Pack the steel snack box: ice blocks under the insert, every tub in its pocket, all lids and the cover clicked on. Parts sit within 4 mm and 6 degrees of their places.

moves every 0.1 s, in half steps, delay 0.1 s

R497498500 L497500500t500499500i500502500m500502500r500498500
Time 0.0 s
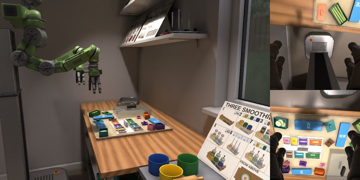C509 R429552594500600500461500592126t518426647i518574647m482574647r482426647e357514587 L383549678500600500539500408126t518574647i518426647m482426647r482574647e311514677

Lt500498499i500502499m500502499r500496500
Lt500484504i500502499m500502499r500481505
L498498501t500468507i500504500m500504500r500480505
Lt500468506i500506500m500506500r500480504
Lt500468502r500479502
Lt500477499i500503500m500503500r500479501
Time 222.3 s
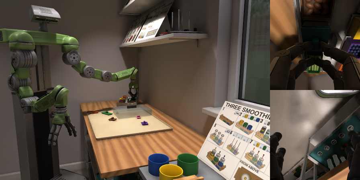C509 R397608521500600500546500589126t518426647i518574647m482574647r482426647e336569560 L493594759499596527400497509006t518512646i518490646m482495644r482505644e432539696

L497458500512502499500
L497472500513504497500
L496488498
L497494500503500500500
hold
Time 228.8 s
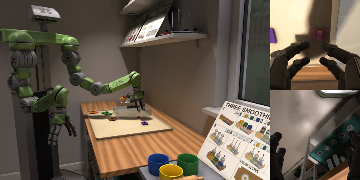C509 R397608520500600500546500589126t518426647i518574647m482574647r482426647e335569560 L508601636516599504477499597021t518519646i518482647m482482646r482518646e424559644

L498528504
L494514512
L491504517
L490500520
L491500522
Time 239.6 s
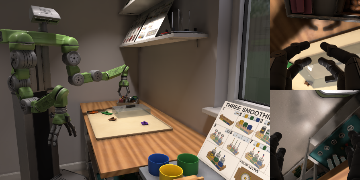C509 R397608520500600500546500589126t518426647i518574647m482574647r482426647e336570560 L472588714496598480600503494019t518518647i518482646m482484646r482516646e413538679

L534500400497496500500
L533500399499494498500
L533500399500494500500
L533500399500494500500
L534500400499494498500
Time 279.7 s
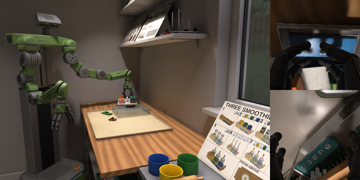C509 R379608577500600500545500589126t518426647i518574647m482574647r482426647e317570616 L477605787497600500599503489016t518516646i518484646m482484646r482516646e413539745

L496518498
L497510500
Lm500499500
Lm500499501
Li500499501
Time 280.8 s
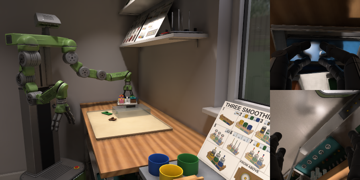C509 R379608577500600500545500589126t518426647i518574647m482574647r482426647e317570616 L477607787498600500599502490017t518516646i518483647m482483647r482516646e414540745

L503510498
L504510499
L503510498
L502510499
Li500501500
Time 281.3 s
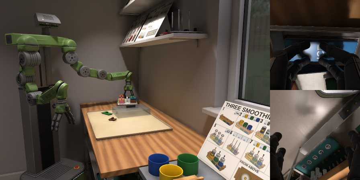C509 R379608577500600500545500589126t518426647i518574647m482574647r482426647e317570616 L478607787498600501599502489017t518516646i518483647m482483647r482516646e415539746

hold
Lm500501500
Lm500501501
L496504498i500501501
L496496498
L502490496
L512486496501500494500
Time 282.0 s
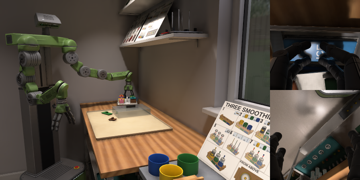C509 R379608577500600500545500589126t518426647i518574647m482574647r482426647e317570616 L479607787498600500599502489016t518516646i518484647m482484647r482516646e415539746

L514484495500500493500i500500499m500500499
L505490496
hold
Li500499500
hold
hold
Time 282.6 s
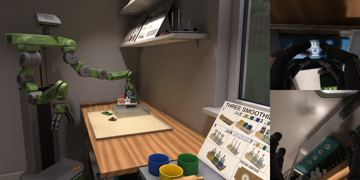C509 R379608577500600500545500589126t518426647i518574647m482574647r482426647e317570616 L481606786501600500599499489016t518516646i518484647m482484646r482516646e416538745

Li500490500m500490500
Li500486501m500486501
Li500481503m500481503
Li500481502m500481502
Li500481501m500481501
Li500481500m500481500
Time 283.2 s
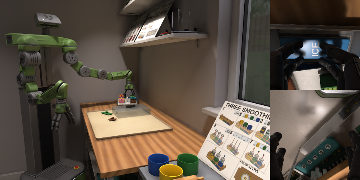C509 R379608577500600500545500589126t518426647i518574647m482574647r482426647e317570616 L481605786501600500599499489035t518516646i518466649m482466649r482516646e415538745

Li500483499m500483499
Li500486499m500486499
Li500489499m500489499
Li500492500m500492500
Li500493500m500493500
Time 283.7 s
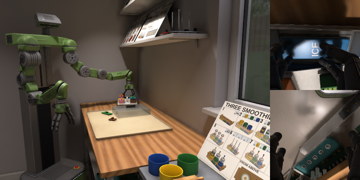C509 R379608577500600500545500589126t518426647i518574647m482574647r482426647e317570616 L481605786501600500599499489059t518516646i518442648m482442648r482516646e415538745

Li500493499m500494499
L497498500i500493499m500493499
L494502499i500493499m500494499
L492508499500500497500i500494499m500495499
L492508499i500496499m500495499
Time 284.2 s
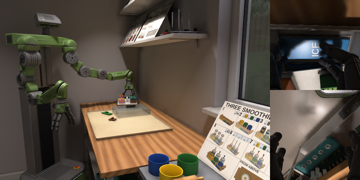C509 R379608577500600500545500589126t518426647i518574647m482574647r482426647e317570616 L481606786501600500599499489071t518516646i518429647m482430647r482516646e415540745

L494508499
L497506500m500496499
L497506500i500498500
L497506500i500498500m500498500
hold
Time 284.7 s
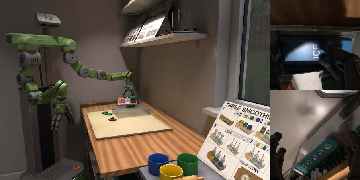C509 R379608577500600500545500589126t518426647i518574647m482574647r482426647e317570616 L481607786501600500599499489075t518516646i518425647m482426646r482516646e415540745

L494506499
Li500502500m500502501
Li500501499m500504501
L498506497
L502506499
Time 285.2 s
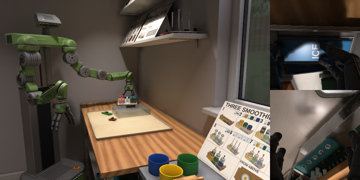C509 R379608577500600500545500589126t518426647i518574647m482574647r482426647e317570616 L481608787501600500599499489075t518516646i518425646m482425646r482516646e415540745

L504504499i500502502m500502501
L504504499i500505503m500504501
L506504498i500507504m500506502
L506504498i500510505m500510504
L506504498i500512505m500511504
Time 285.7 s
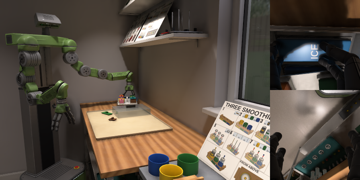C509 R379608577500600500545500589126t518426647i518574647m482574647r482426647e317570616 L482608786501600500599499489074t518516646i518426647m482426646r482516646e416538746

Li500502500m500502501
Li500498498m500496499
L499500498i500493495m500492497
Lm500489496
Li500494496m500489495
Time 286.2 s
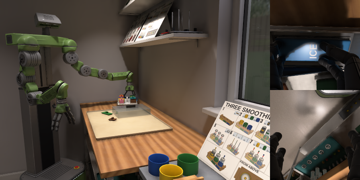C509 R379608577500600500545500589126t518426647i518574647m482574647r482426647e317570616 L483609786501600500599499489074t518516646i518426646m482426647r482515646e417538746

L497494500i500506502m500505501
L497470500i500513502m500514502
L499442498i500518503m500518503
L497416490i500514501m500513501
L494404476500498500500i500513500m500511499
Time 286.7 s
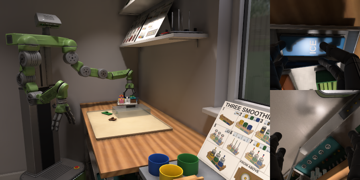C509 R379608577500600500545500589126t518426647i518574647m482574647r482426647e317570616 L483601786502600500599498489063t518516646i518437647m482435647r482515646e416537745

L490416447498494501500i500512500m500511500
L486440420500490503500i500512500m500511500
L483464399500488503500i500512500m500512500
L484480391500488503500i500512500m500511500
L483494389498488504500i500512500m500511500
